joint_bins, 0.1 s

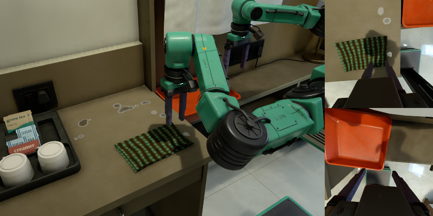R joints 109 10 -88 81 108 -98 72, 475 27 180, 0 0 -100, 0 -100 0, 80. L joints 67 101 -45 125 106 -105 28, 335 394 162, 1 0 -100, 0 -100 0, 34. Torso joints 546. Camera -213 770 644, 71 -43 -56, -52 -85 0

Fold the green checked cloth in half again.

128 128 128 128 128 128 128 255 126 127 127 131 125 131 132 109 128
